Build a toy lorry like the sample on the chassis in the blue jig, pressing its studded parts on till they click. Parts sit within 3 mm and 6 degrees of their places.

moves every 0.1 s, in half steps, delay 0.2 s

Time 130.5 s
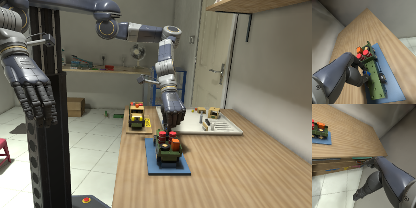C515 R432546381500600501579500439096t515488623i521606624m504606625r487607622l472604602e355548405 L515577443501600499475501597003t515467624i516444625m506455563r490457556l478459551e518495540

L500500504
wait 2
L500500502t501490497i501509497
L500498502t500497499i500503499e500496494
Lt500501500i500499500e500496494
L498496502t500502500i500498500
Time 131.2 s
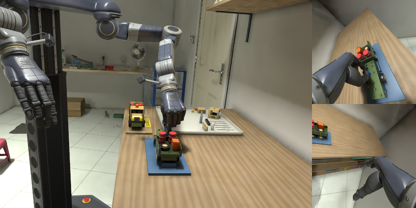C515 R432546381500600501579500439096t515488623i521606624m504606625r487607622l472604602e355548405 L515577443501600499475501597003t515467624i516443625m506455563r490457556l478459551e518495541

L498476502t500503500i500497500
L500450504t500504500i499496500
L503430522t500502500i499495500m500500502r500501501l500501501e495442522
Re502502494 L506426544500502500500t500502500m500499504r500501502l500501504e488430543
L512460577500506500500i500497500m500501505r500502506l500501503e478450573
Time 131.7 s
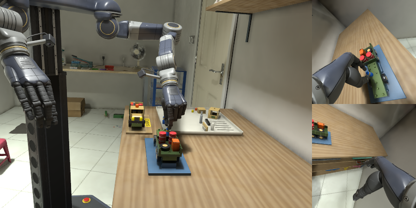C515 R432546381500600501579501439096t515488623i521606624m504606625r487607622l472604602e355548406 L515570444501600499475501597009t515471624i516439625m506455563r490457556l478459551e518491542

L519498605500508500500i500498500m500502508r500501504l501501506e467476592
L518522619500508502500r500503504e459494598
L512524619500508502500r500502503l501501504e451506598
L506526616502508500500m500500502r500501503e441522601
L498526616502508500500m500500502r500500502e429536598
